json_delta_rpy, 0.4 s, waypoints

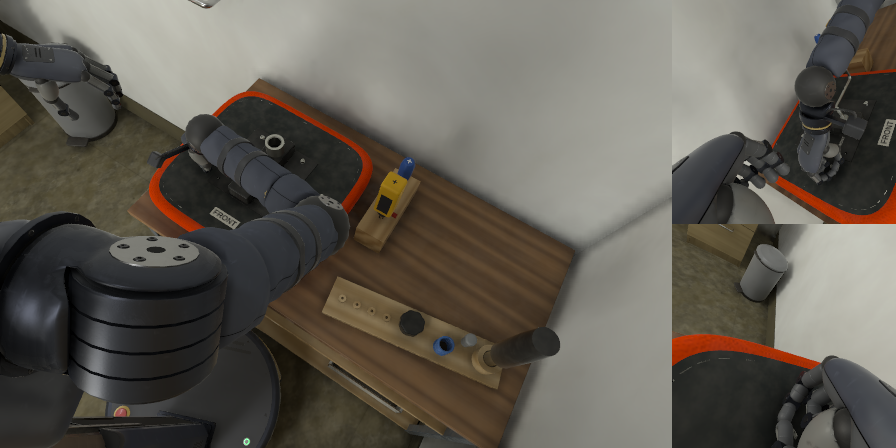R 500 1 67, -7 -7 -99, 71 70 -10, 0, tips 17 40 106, 20 51 107, 6 44 65, -10 42 58, -22 41 52. L 440 131 300, 6 -9 -99, -54 84 -10, 61, tips 15 -9 125, 21 -85 126, 4 -85 125, -12 -86 122, -27 -88 109. Base. Camera 22 -361 902, 43 3 -90, 19 -98 6

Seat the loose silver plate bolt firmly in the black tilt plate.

{"right": {"position": {"x": 3.0, "y": 0.7, "z": 11.3}, "rotation": {"roll": -2.8, "pitch": 2.8, "yaw": 15.5}, "grip": 0.12, "thumb": {"thumb_x": -0.1, "thumb_y": -10.9, "thumb_z": 0.6}, "index": {"index_x": -2.5, "index_y": 14.0, "index_z": 0.2}, "middle": {"middle_x": 0.0, "middle_y": -0.8, "middle_z": 8.7}, "ring": {"ring_x": 0.0, "ring_y": -2.1, "ring_z": 8.1}, "little": {"little_x": 0.5, "little_y": -1.7, "little_z": 4.5}}, "left": {"position": {"x": 0.3, "y": 0.2, "z": -0.3}, "thumb": {"thumb_x": 0.1, "thumb_y": 0.3, "thumb_z": 0.0}, "index": {"index_x": 0.0, "index_y": -0.8, "index_z": 0.0}, "middle": {"middle_x": 0.0, "middle_y": 0.1, "middle_z": 0.0}, "ring": {"ring_x": 0.0, "ring_y": 0.2, "ring_z": 0.0}, "little": {"little_x": 0.0, "little_y": 0.2, "little_z": 0.0}}}
